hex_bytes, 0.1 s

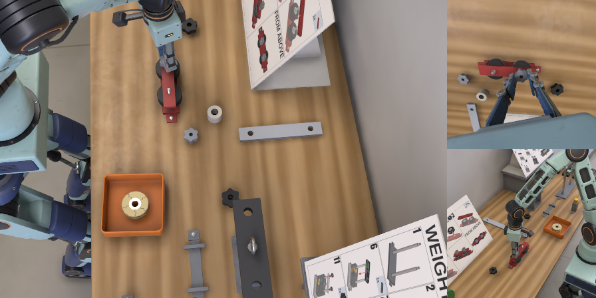R -119 1111 701, 1 100 0, -42 0 91, 29. Base. Camera 1183, 1 92 39, 100 -1 0

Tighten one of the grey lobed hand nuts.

800800800805802A55FFF800800800
